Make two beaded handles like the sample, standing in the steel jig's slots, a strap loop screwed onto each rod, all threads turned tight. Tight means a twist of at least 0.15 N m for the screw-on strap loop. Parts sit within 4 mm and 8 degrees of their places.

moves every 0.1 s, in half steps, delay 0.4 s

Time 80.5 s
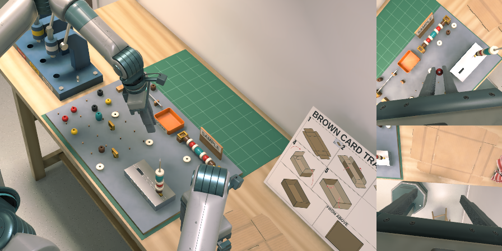C547 R525803433500600500555500416128e500762356 L492827548526597499496500400020e411744603

L519448385
L512470410
L508492440
L503504468
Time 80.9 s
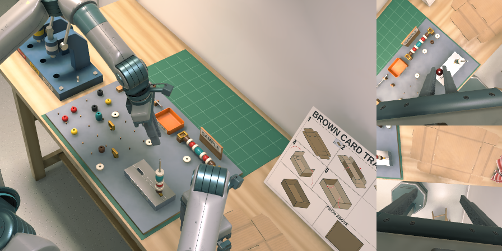C547 R525803433500600500555500416128e500762356 L496818529526597499496500400020e423736589

hold
hold
hold
hold
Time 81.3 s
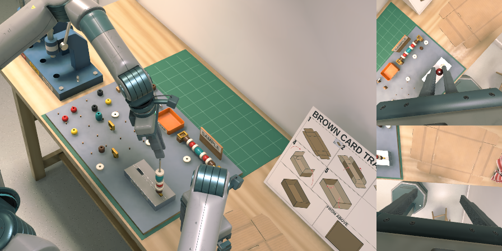C547 R525803433500600500555500416128e501762357 L499814514526597499496500400020e429733580

hold
L498502501
L498506501
L498510501
L498512501
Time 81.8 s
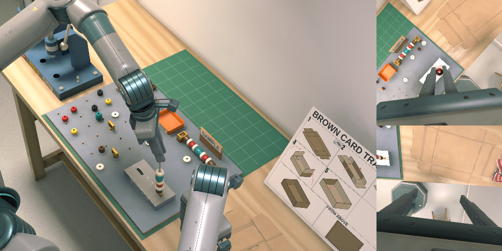C547 R525803433500600500555500416128e500762356 L499814514526597499496500400020e429733580

L498512501
hold
L496504499
hold
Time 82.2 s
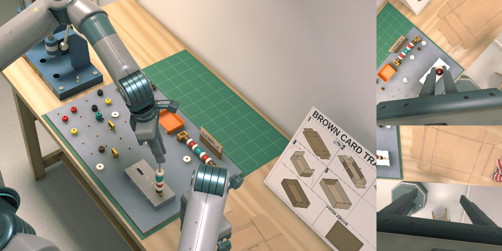C547 R525803433500600500555500416128e500762356 L499816514526597499496500400020e429734580

hold
L498498501
hold
L498508501
